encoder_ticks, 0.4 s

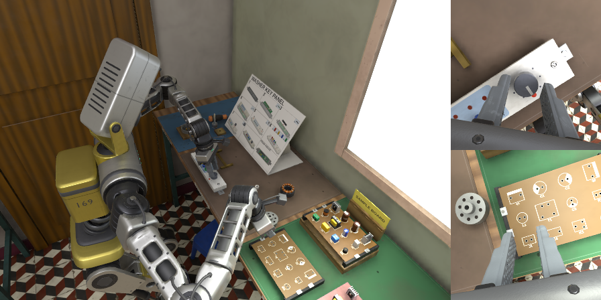R joints 70 76 -60 125 -106 84 47, 428 -310 134, 43 0 -90, 0 -100 0, 25. L joints 94 36 -98 121 -100 73 45, 387 68 63, 18 -16 -97, -65 -76 0, 36. Torso joints 330. Base. Camera 88 -790 932, 29 71 -64, 93 -38 0
2848,2917,1365,3476,838,3005,2587,25,3123,2461,927,3422,912,2881,2565,36,330,0,0,2048

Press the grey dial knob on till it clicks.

2843,2918,1362,3477,833,2999,2588,25,3134,2369,918,3293,1048,2979,2501,30,334,0,0,2048
